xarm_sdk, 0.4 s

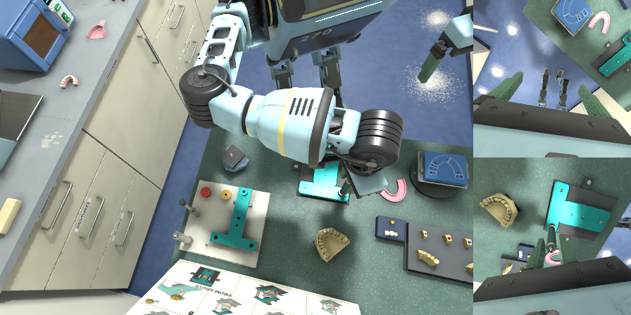R 561 -139 103, 0 1 -100, -100 1 0, 28. L 420 112 214, 0 0 -100, 0 -100 0, 110. Base. Camera 725 -340 733, -43 -4 -90, 24 96 -15
right.set_servo_cartesian([560.7, -139.4, 102.6, -180.0, 0.4, -90.3])
right.set_gripper_position(217)
left.set_servo_cartesian([419.7, 111.9, 213.6, 180.0, 0.0, 0.1])
left.set_gripper_position(850)
base.move(0.0, 0.0, 0.0)

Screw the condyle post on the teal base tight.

right.set_servo_cartesian([560.7, -141.4, 103.2, -180.1, -0.1, -38.7])
left.set_servo_cartesian([419.6, 111.6, 213.7, 180.0, 0.0, 0.1])
